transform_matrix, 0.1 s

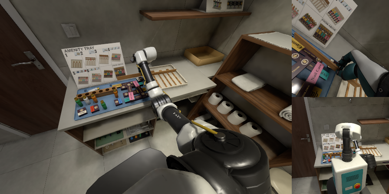R 653 -362 119, 0 0 -100, 99 -16 0, 1, tips 16 37 125, 23 54 125, 6 52 126, -10 43 56, -21 40 53. Base. Head -32 47. Camera 79 -38 580, 55 -36 -75, -52 -85 3
matrix: 0.160 0.987 0.001 0.653 0.987 -0.160 -0.002 -0.362 -0.002 0.001 -1.000 0.119; gripper: 0.001; thumb: 0.016 0.037 0.125; index: 0.023 0.054 0.125; middle: 0.006 0.052 0.126; ring: -0.010 0.043 0.056; little: -0.021 0.040 0.053
base: 0.000 0.000 0.000
head: -0.551 0.816

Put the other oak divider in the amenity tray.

matrix: 0.161 0.987 0.000 0.655 0.987 -0.161 0.001 -0.365 0.001 0.000 -1.000 0.117; gripper: 0.000; thumb: 0.016 0.052 0.119; index: 0.023 0.049 0.123; middle: 0.006 0.045 0.122
base: 0.018 -0.038 -0.013
